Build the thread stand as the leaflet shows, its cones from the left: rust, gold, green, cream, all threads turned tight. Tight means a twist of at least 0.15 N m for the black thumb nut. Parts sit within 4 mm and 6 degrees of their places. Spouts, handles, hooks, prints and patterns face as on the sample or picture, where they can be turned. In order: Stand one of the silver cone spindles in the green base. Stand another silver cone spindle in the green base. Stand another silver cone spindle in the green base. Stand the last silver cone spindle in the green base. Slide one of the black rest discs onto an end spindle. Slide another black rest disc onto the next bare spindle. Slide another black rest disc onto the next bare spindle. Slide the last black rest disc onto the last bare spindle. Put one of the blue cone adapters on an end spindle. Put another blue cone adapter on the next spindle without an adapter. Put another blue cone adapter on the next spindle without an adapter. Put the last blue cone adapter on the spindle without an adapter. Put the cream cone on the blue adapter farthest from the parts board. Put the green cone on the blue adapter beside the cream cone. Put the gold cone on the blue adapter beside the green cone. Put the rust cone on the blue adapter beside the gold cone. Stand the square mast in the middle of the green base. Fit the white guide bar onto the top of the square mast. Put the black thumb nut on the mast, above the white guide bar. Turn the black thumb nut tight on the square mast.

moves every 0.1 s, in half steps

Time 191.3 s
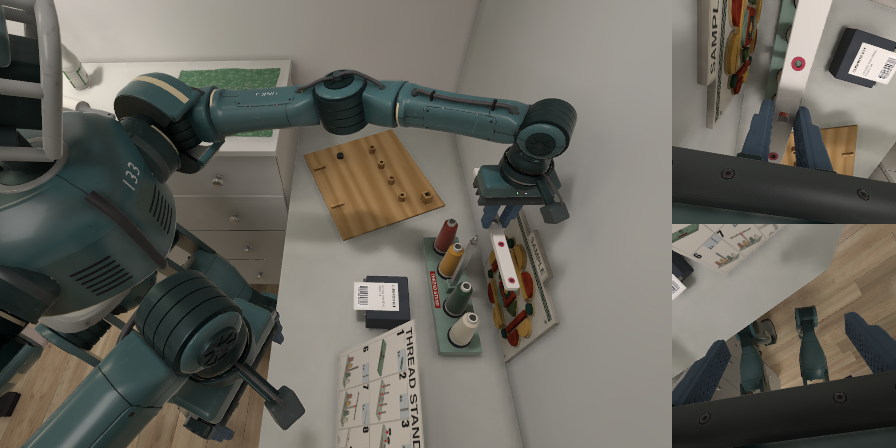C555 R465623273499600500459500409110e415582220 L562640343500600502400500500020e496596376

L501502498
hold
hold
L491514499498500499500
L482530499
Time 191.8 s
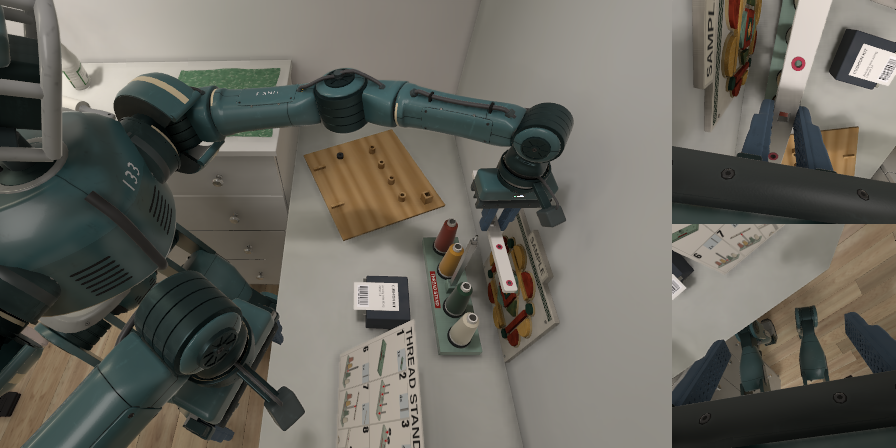C555 R465623273499600500458500409110e414582220 L561642343501600501400501501020e496596378

L477542500497502501500
L477542500e506516541
L486536501e504510524
L496526500
L500514500
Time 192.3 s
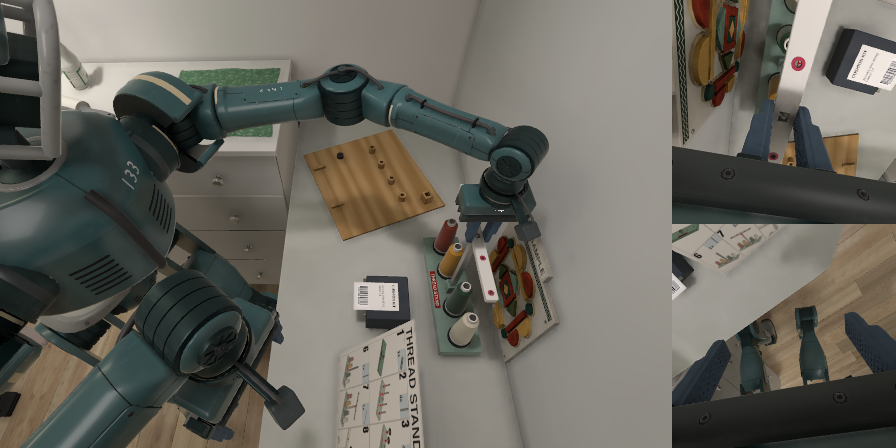C555 R465623273499600500459500409110e414582220 L557652343500600500400500502020e497600387

hold
hold
L500500500
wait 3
L499504502
L499510502
L500512500
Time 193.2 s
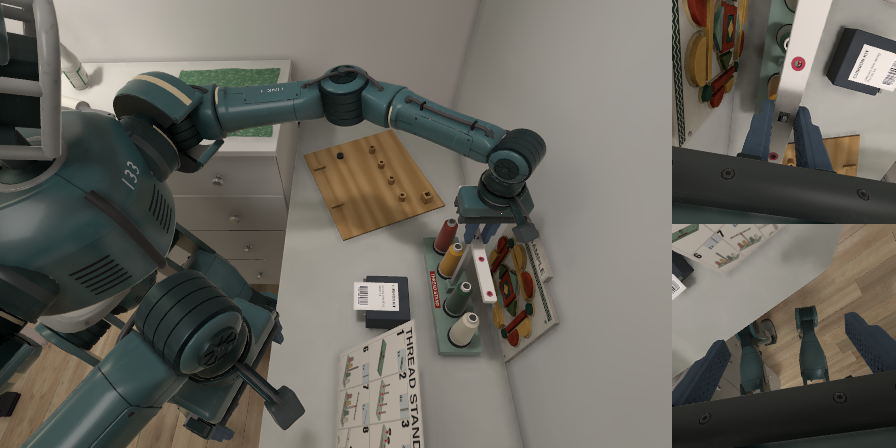C555 R465623273499600500458500409110e414582220 L557653343500600500400500502020e497601388

L501512498
L500510500
L500508500
hold
hold
hold
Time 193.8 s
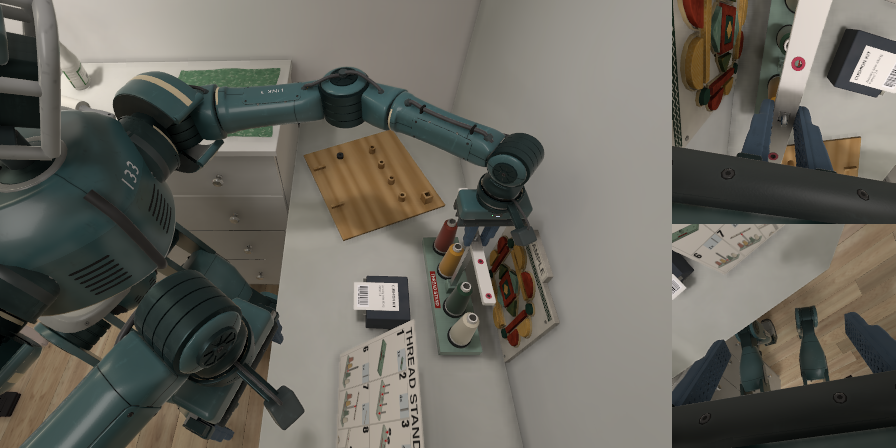C555 R465623273499600500459500409110e414582220 L557655343500600500400500502020e497602388

L500502500500500500513
L500500500
hold
L500494500
L500478500500498500500
